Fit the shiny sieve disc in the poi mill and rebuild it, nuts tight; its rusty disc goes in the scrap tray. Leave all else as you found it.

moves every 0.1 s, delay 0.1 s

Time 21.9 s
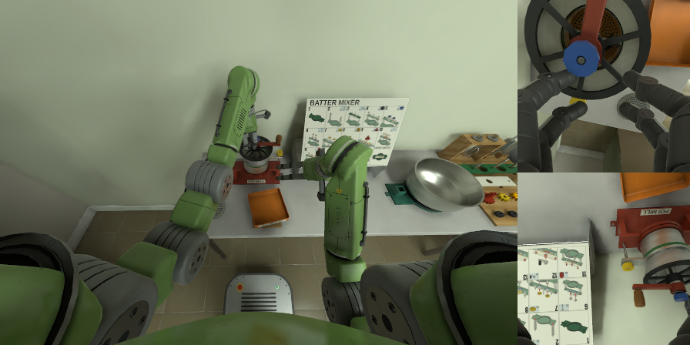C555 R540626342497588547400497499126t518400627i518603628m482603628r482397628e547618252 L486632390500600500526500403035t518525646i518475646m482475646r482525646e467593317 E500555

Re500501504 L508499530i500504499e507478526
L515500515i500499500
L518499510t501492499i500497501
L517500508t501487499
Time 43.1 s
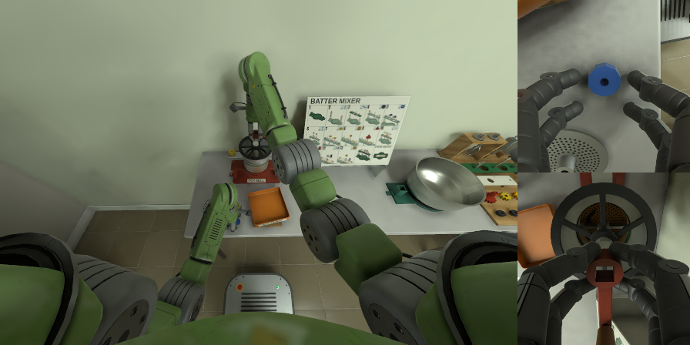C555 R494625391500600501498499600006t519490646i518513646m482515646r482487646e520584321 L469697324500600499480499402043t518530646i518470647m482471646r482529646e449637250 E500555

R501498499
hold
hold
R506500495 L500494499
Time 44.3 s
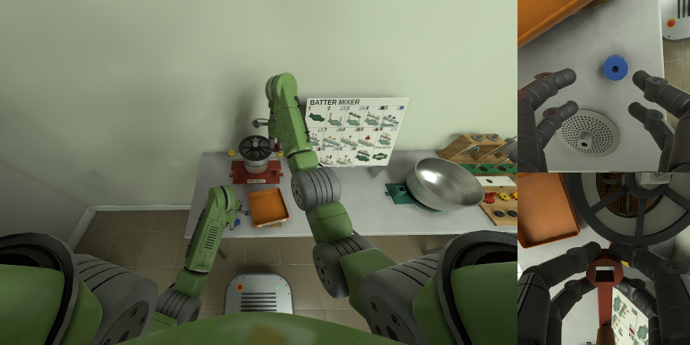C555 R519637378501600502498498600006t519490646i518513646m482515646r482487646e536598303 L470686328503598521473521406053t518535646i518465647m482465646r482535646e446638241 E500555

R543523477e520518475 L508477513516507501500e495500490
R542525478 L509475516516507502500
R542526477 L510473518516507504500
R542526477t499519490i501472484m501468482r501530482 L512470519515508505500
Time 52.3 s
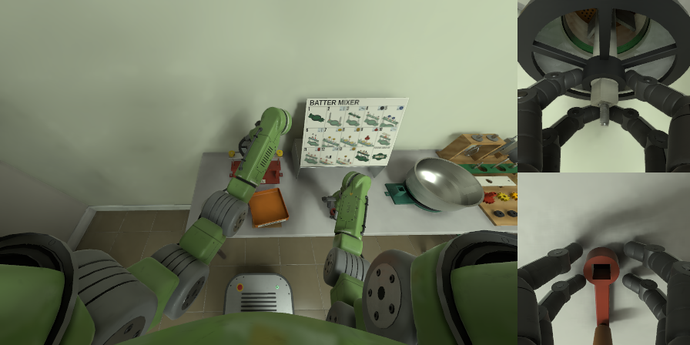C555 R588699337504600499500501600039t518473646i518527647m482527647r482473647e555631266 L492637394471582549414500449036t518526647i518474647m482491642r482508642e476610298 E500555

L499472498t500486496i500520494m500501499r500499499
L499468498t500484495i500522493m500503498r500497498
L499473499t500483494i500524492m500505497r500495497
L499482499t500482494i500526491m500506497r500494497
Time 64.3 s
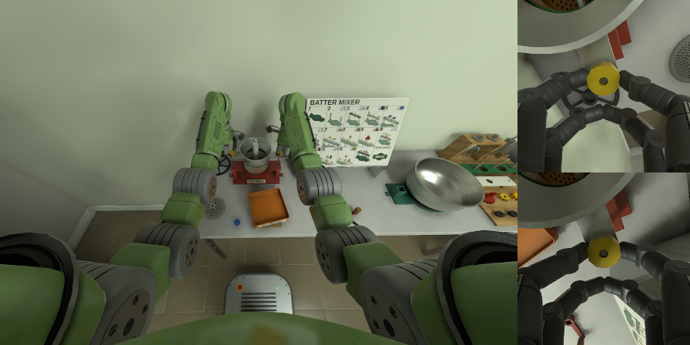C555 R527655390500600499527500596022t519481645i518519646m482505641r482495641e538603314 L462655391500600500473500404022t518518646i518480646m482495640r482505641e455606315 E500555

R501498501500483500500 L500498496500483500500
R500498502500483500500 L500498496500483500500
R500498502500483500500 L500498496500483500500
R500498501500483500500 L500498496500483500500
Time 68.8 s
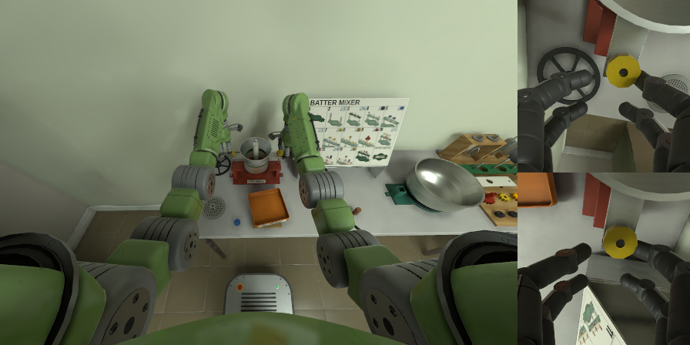C555 R527654388500600501478499598044t518478646i518538648m482525647r482475647e538605312 L462655394500600498522498402041t518536648i518479645m482475646r482524646e455604319 E500555

R486501499i500483498 L513499500t500485497
R495501524i500482497 L505499475t500486497
R502500534i500487497 L498499463t500490498
R510497522i500497499 L489500473t500499500i500499500
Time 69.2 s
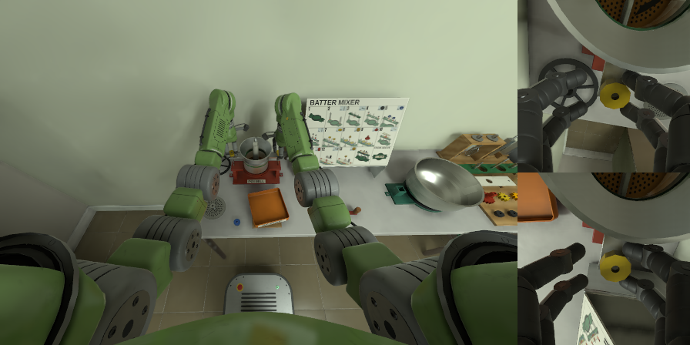C555 R523655395500600499478501597034t518470647i518520645m482525647r482475647e536599319 L465655387500600500522500402032t519520645i518472647m482475646r482525647e456610311 E500555

R517497509i500504501 L483499486t500504501
R521498509t499512499i500506502 L481501488t500506501i500513498
R518499503t499517498 L486501496i500518497
R508500481t500517498 L495500519i500518497
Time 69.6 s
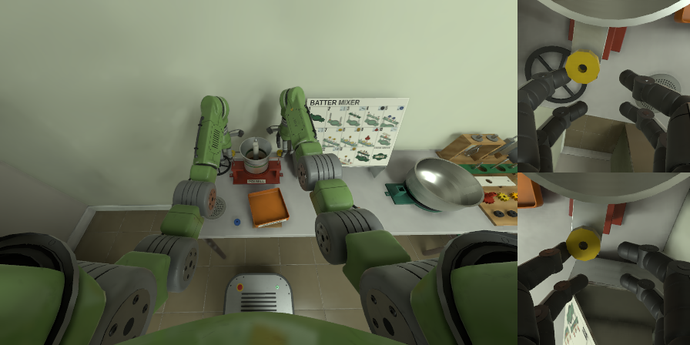C555 R530655399500600499477501597037t518471648i518524647m482525647r482475647e539597322 L458654384500600500523500403039t519524646i518470647m482475646r482525647e453612309 E500555

R499500463t500512497 L502500535i500514497
R491499470t500501500i500501500 L509498526i500503500
R485498485t500495501 L515497509t500497500i500496501
R480500488i500490498 L518498507t501488499
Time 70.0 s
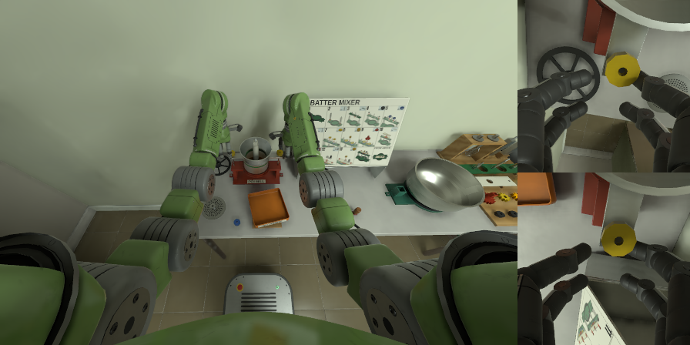C555 R528654389500600501478499598043t518479646i518538648m482525647r482475647e538605312 L461655394500600498522498402041t518536648i518480645m482475646r482525647e454605319 E500555

R482501491i500484497 L516499506t501485498
R490501513t500498500i500481497 L508499486t500485497
R498500534i500482497 L501499463t500488497
R508498528i500494499 L492499467t499496499
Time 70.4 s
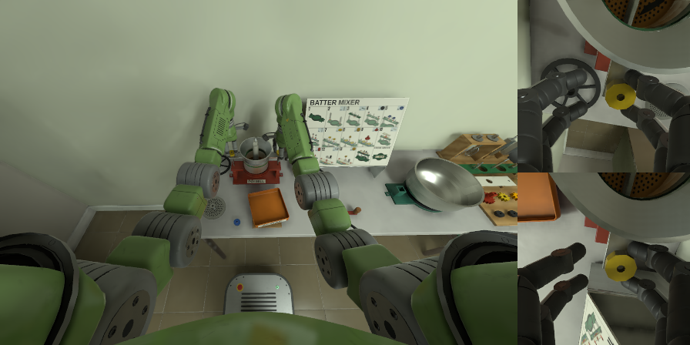C555 R523655394500600499478501597032t518474647i518522646m482525647r482475647e536601318 L465655388500600500522500403029t519521645i518475646m482475646r482525647e456610313 E500555

R515497512i500502501 L485499483t500503501
R520498508t499510498i500505501 L482500488t500505501
R519498508t499515498i500505501e508489507 L484500490t500505501i500515498e495502498
R511499490t500516497 L491501508i500518497
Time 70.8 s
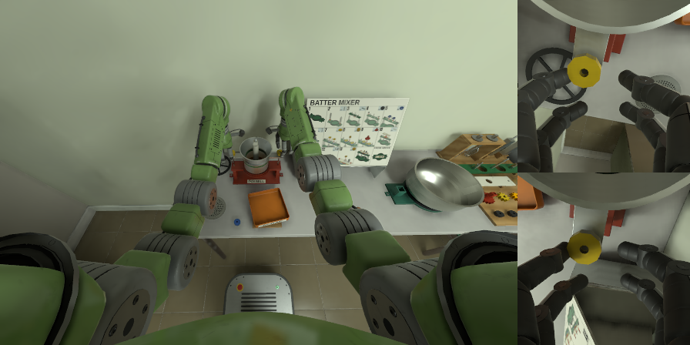C555 R529655399500600499477501597041t518466648i518523646m482525647r482475647e539596323 L459654384500600500523500403043t519523646i518464648m482475646r482525647e453613309 E500555

R503499467t500514497 L498501531i500516497
R494500465t500506499 L506499531i500510498
R487498480t500498501 L513497515i500499500
R481500487t500494502i500493499 L518497507i500495501
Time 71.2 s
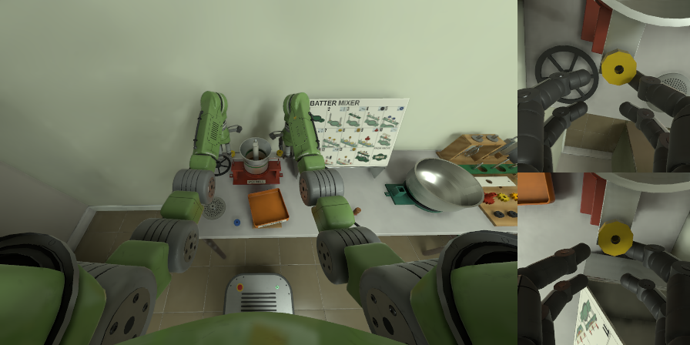C555 R530655389500600501478499597038t518481645i518535648m482525647r482475647e539605312 L459655393500600498522498403038t517536648i518482645m482475646r482525647e454606318 E500555

R480501488i500485498 L519498509t501486498i500493502
R487501504i500481497 L512498496t501484497
R495501529i500482497e497493512 L504498470t500486497e500522475
R504500533i500489497e498494521 L496499463t500491498e496524469
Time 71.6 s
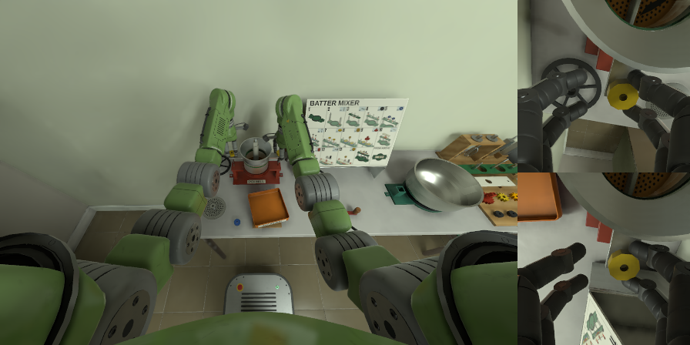C555 R523655390500600500478500597033t518475647i518525646m482525647r482475647e536604316 L465655393500600499522500403032t519523646i518475647m482475646r482526647e456609315 E500555

R513497519i500501500 L487499476t500501501
R519497509i500505501 L482500487t500505501
R521498510t499513498i500506502 L482501488i500515497
R515498499t499517497i500504501 L488501500t500504501i500519497
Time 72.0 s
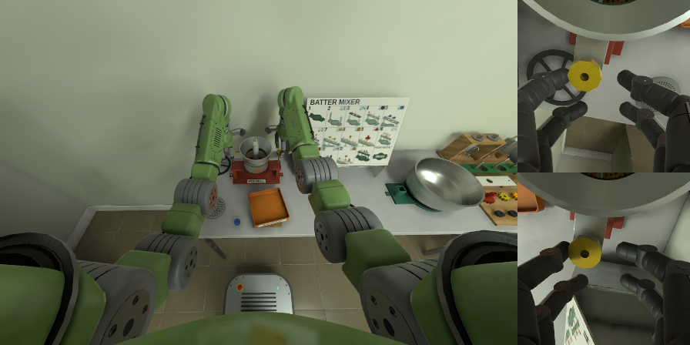C555 R529654398500600499477501597043t519463649i518522646m482525647r482475647e539600323 L460653384500600501523501403045t519523646i518462648m482475646r482525647e454612309 E500555

R505499476t500516496 L496500523i500518496
R498499463t500510497 L503499534i500511497
R490499473t500499500 L510498522i500501500
R483499486t500495502 L516497508i500495502
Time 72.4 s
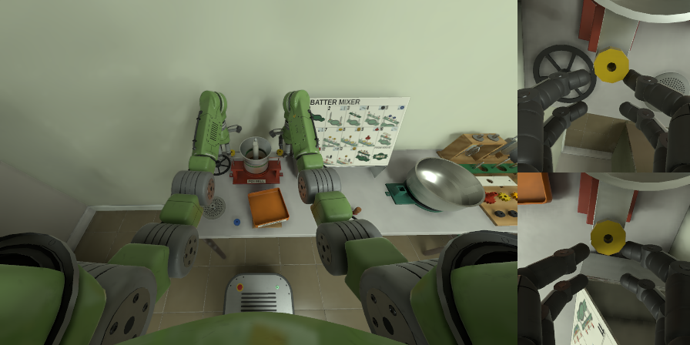C555 R529654389500600501478499598039t518481645i518535648m482525647r482475647e539609313 L459654393500600498522499402038t517535648i518481644m482475646r482525647e454605318 E500555

R480501488i500488498 L521498507t502488498
R486501496t500497501i500485498 L523499503t502485497
R496503520i500488498 L521499483t504482496
R503504536m500492499 L514499467t504480496i500499500
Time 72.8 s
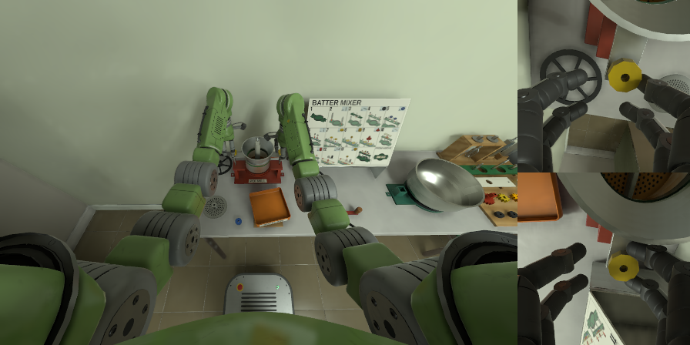C555 R524654391501600500478500597032t518475647i518523646m482529647r482475647e538607317 L466654393500600499521499402034t517526647i518476647m482475646r482525647e459606318 E500555

R512499527i500501500 L495500472t503492498i500499500
R515496510m500499500 L483498484t501503501
R517497506t499513498i500504501 L477500487t500506502i500507499
R511498503t500514498 L475501492t499506502i500513498
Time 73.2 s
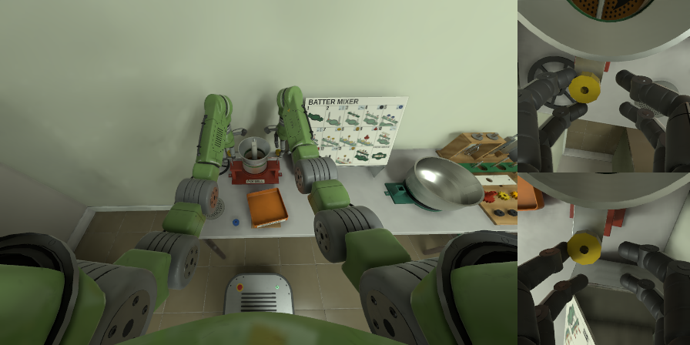C555 R528654398499600499477501597035t518472647i518524646m482525647r482475647e536600322 L461653384501600500520500402046t519522646i518460648m482475646r482525647e452612309 E500555

R500498481t500505499 L479501512i500519497
R489497461t501500500 L488500528i500523496
R485497468t500497500 L504497523i500511497
R488499485 L515497510i500500501
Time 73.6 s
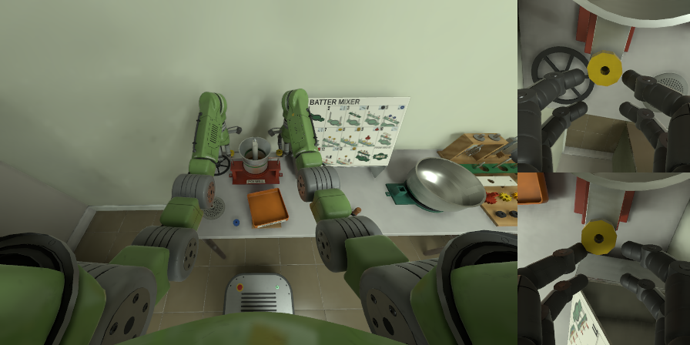C555 R528653390500600501477499597039t519476646i518531648m482525647r482475647e540609314 L460654393500600499522499402035t518531648i518480645m482475646r482525647e455606317 E500555

R492502491i500493499 L520498508t501493498i500495501
R495501495i500493498 L521499508t502491498
R500502514 L516498489t503486497
R505502531i500495498m500495499 L501498469t502485497
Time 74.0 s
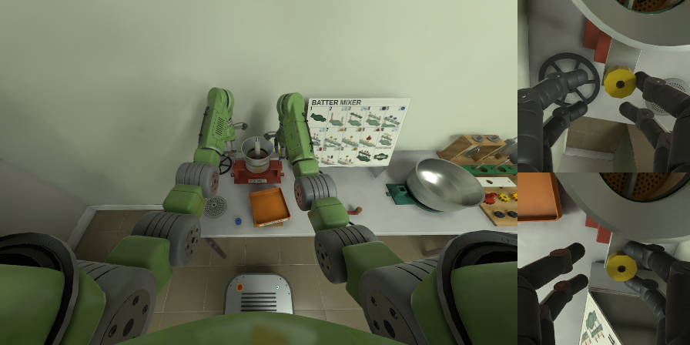C555 R524654390500600500477500597034t518475646i518525646m482527647r482475647e536608316 L465653393500600499522500402035t518526646i518475646m482475646r482525647e457606318 E500555

R509498525 L489500470t500496499
R510496509i500500501 L484499484t500502501
R514497506t499510499i500502501 L481500488
R513498506t499512498 L478500490t500503501i500512499
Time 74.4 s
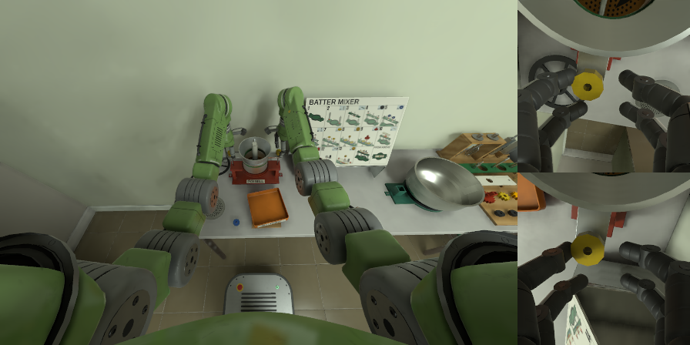C555 R528654397499600499477501597038t518470647i518524646m482525647r482475647e537602321 L462653385501600500520500402046t519524646i518461648m482475646r482525647e453612310 E500555

R502498486t500510498 L481501510i500518498e495489511
R490497465t500502499 L494500527i500521497
R488498477t500498500 L504498515i500511498
R492500500 L510499494i500500499
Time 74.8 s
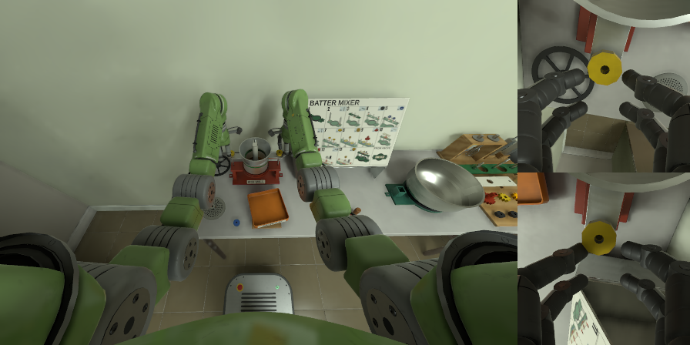C555 R529654391500600501477499597036t518477646i518529647m482525647r482475647e539609315 L460655391500600499522499403033t518529647i518480646m482475646r482525647e455608316 E500555

R497501506t500498501 L509500491t500496499i500495501
hold
Li500497501
hold
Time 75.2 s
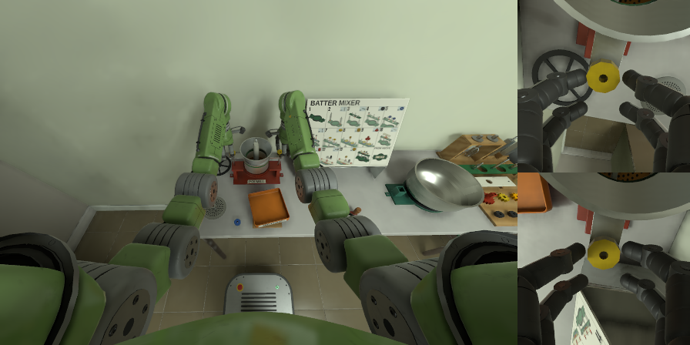C555 R527655393500600500477500597034t518475647i518525647m482525647r482475647e537607317 L461655389500600500522500403033t518525646i518476646m482475646r482525647e454609314 E500555

hold
hold
R499498498
R499498498 L499498498
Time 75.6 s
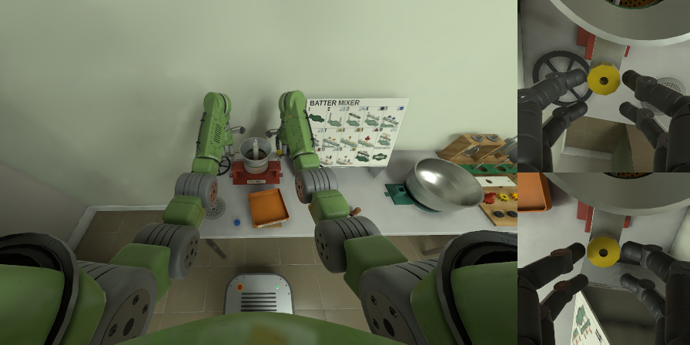C555 R527655393500600500477500597034t518475647i518525647m482525647r482475647e538607317 L462655389500600500523500403034t518525646i518475647m482475646r482525647e455609314 E500555

hold
hold
hold
R500499498
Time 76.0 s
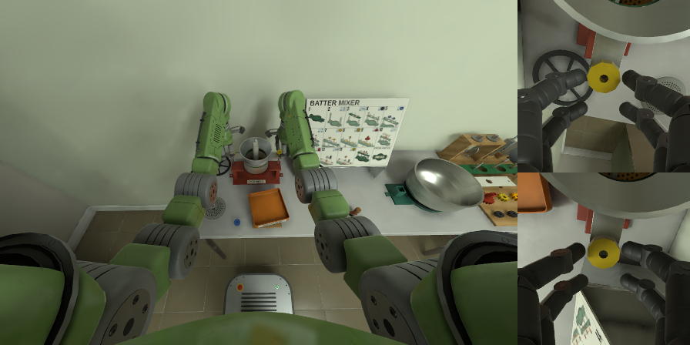C555 R526655392500600500477500597034t518475647i518525647m482525647r482475647e537607317 L461654389500600500523500403034t518525646i518475647m482475646r482525647e455609314 E500555

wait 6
R501499499 L501499499
hold
R501500498
hold
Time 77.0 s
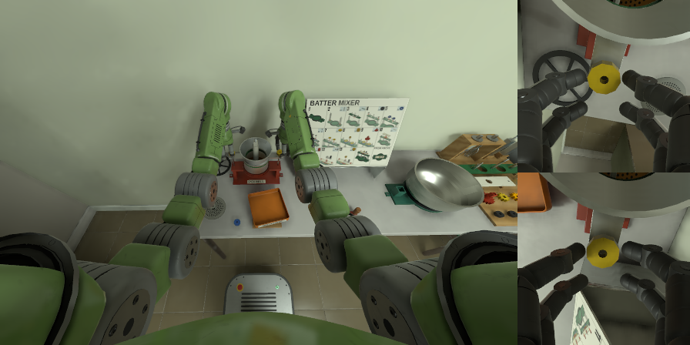C555 R527655393500600500477500597034t518475647i518525647m482525647r482475647e538607317 L461655389500600500523500403034t518525646i518475647m482475646r482525647e455609314 E500555

L500499498
R500498499
R502498505 L499499491
R503499513 L498499483
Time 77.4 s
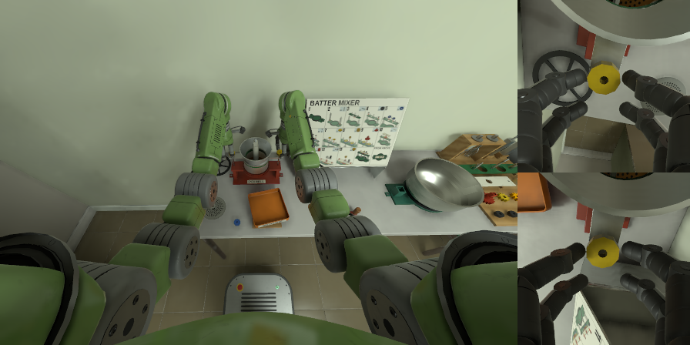C555 R527655394500600500477500597035t518475647i518525647m482525647r482475647e538606318 L461654388500600500523500403034t518525646i518474647m482475646r482525647e455610313 E500555

R507499515 L493500481
R512498512 L488501485i500507499
R510499493t499512498 L491501507i500514498
R500499468t500512498 L501500532i500514497
